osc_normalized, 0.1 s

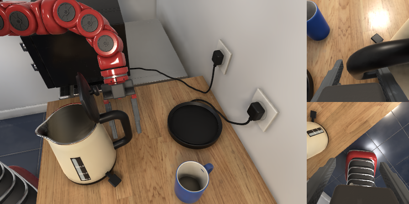R 586 95 318, 0 0 -100, 0 -100 0, 80. L 649 407 109, 47 -44 -77, -71 -71 -3, 54. Camera 879 173 602, -34 56 -76, 85 52 0

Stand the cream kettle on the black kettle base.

[0.000, 0.000, 0.000, 0.000, 0.000, 0.000, -1.00, 0.003, 0.001, -0.001, 0.000, 0.000, 0.000, -0.35]
